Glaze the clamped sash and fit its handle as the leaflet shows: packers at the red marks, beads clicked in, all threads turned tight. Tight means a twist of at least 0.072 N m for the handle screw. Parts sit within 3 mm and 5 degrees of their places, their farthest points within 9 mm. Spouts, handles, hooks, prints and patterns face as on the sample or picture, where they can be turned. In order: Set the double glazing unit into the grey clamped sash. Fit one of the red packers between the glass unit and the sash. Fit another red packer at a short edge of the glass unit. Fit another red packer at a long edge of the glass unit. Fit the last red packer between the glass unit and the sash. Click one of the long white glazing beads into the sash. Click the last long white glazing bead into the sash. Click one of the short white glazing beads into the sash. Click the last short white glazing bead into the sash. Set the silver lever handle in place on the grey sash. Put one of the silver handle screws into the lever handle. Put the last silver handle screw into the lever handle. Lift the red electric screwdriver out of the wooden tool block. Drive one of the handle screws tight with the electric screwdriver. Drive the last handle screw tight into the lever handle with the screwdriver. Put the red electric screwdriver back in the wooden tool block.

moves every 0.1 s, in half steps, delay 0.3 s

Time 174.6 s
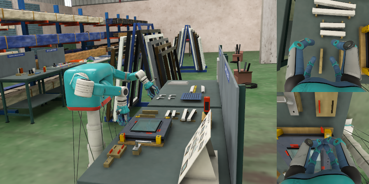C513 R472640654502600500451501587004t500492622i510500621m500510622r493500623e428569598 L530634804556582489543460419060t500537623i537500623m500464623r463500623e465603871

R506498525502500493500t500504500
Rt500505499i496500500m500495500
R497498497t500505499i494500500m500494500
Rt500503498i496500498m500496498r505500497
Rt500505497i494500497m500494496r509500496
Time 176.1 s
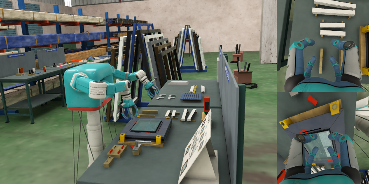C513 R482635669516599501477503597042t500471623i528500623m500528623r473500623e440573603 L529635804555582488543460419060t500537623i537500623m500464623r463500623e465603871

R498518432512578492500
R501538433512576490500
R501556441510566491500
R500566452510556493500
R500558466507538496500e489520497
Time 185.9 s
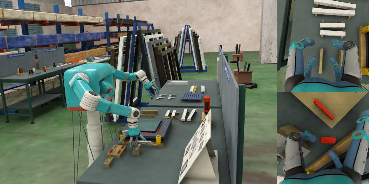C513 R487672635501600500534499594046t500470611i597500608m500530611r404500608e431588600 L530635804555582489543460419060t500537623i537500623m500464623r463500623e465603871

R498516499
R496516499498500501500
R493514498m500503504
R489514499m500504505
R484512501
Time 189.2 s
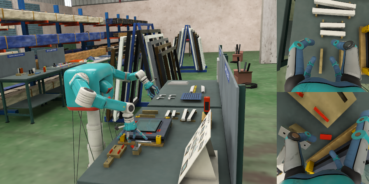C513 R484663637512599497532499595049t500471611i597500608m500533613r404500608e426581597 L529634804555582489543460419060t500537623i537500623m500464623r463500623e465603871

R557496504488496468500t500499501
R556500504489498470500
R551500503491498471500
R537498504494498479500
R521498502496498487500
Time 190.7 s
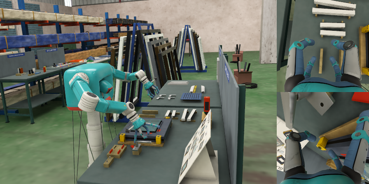C513 R508658637556581485527499596047t500470612i597500608m500530611r404500608e429589599 L529634804555582489543460419060t500537623i537500623m500464623r463500623e465603871

R494506502
R490502503
R487498504
R484496503500502500500
R483496505
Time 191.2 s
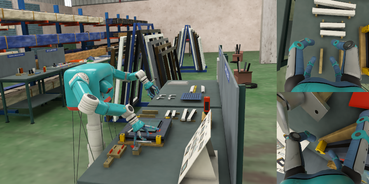C513 R507662637557581483530499595047t500470612i597500608m500530611r404500608e428592600 L529635804555582489543460419060t500537623i537500623m500464623r463500623e465603871

R481498506
R482498503500496500500
R490498501500482500500
R498498499500466500500
R507498496500464500500
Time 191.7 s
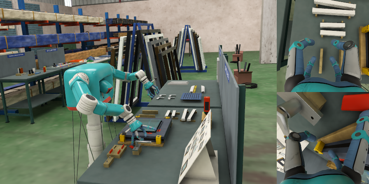C513 R503662638557581483530499595047t500470612i597500608m500530611r404500608e426592599 L529635804555582489543460419060t500537623i537500623m500464623r463500623e465603871

R513498494500470500500
R517496495500480500500
R517496495500488500500
R513496496
R511494497
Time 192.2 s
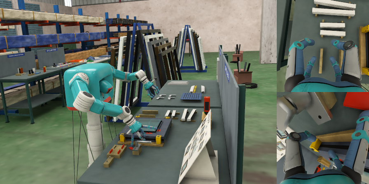C513 R504662638559580498505499600047t500470612i597500608m500530611r404500608e423587597 L529634804555582489543460419060t500537623i537500623m500464623r463500623e465603871

R506484498500502500500
R498474501500506500500
R490468501501510502500e501478498
R480466502502512508500
R466474500504516520500
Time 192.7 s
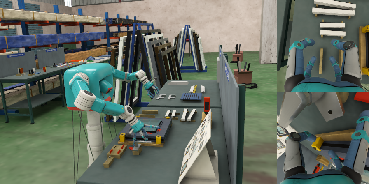C513 R507660637559581499502499600047t500470612i597500608m500530611r404500608e425586597 L530635804555582489543460419060t500537623i537500623m500464623r463500623e465603871

R456488499507520529500
R449494498508522533500
R449496497507522536500
R453500495507520536500
R457508494508516535500
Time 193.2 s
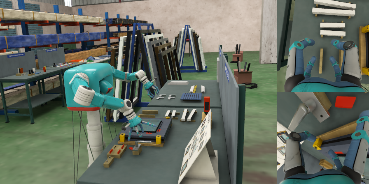C513 R499655637545589495517497598047t500470612i597500608m500530611r404500608e425579596 L529634804555582489543460419060t500537623i537500623m500464623r463500623e465603871

R462516491510512534500
R467522489510510533500
R476520490508508527500
R481516493506506519500
R488508495503502511500
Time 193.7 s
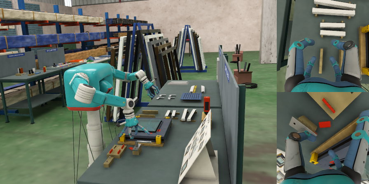C513 R487658635514599497533498594047t500470612i597500608m500530611r404500608e426576597 L529634804555582489543460419060t500537623i537500623m500464623r463500623e465603871

R493502496
R496498499501500502500
R498498501
hold
hold
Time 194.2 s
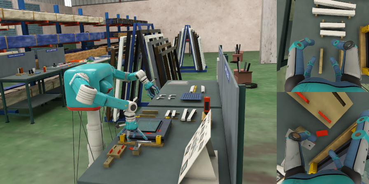C513 R483661633501600500536499593047t500470612i597500608m500530611r404500608e427578597 L529635804555582489543460419060t500537623i537500623m500464623r463500623e465603871

R498502501t500503499m500496500
R498508499499502498500t500504499
R497516497500504500500
R498522494500504500500m500499500
R498526494500504500500t500503500i498500502m500497499r502500502
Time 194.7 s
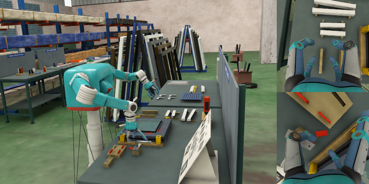C513 R483662633501600501536499593044t500471611i597500608m500529611r404500608e427578597 L529635804555582489543460419060t500537623i537500623m500464623r463500623e465603871

R499530496500504500500t500501500i499500500m500499500r499500500
R498530499
R498528501
R500524500
R500522500i502500498
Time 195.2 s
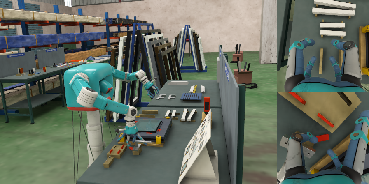C513 R483668632501600501540499592037t500475611i596500609m500525611r404500609e428582598 L529635804555582489543460419060t500537623i537500623m500464623r463500623e465603871

R498516501i502500498
R498510499i502500498
R498504499i504500496
R498502501
hold
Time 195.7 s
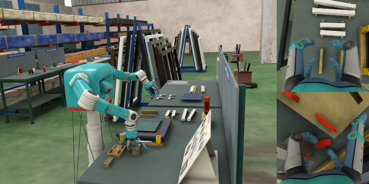C513 R483675632500600501540499592037t500475611i592500612m500525611r405500609e429586599 L529635804555582489543460419060t500537623i537500623m500464623r463500623e465603871

hold
R498500501500500500500r499500499
hold
hold
R499500498r499500499
R501498498500502500500
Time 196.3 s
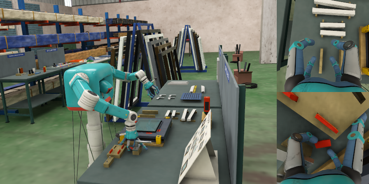C513 R483676632501600500540499592037t500475611i592500612m500525611r404500609e429586599 L529635804555582489543460419060t500537623i537500623m500464623r463500623e465603871

R503498497
R504498499501502502500
R502500499
Ri502500498
hold
Ri504500496
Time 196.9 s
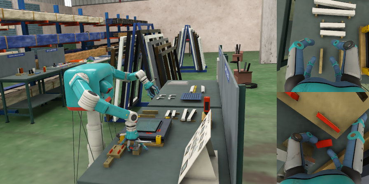C513 R484676632501600500541499591037t500475611i592500612m500525611r404500609e429586599 L529635804555582489543460419060t500537623i537500623m500464623r463500623e465603871

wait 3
R498500501
hold
hold
R498500501
Ri502500498
hold
Ri501500500
Ri503500498r500500499
Rt500505500i504500496m500495500
Rr500500499
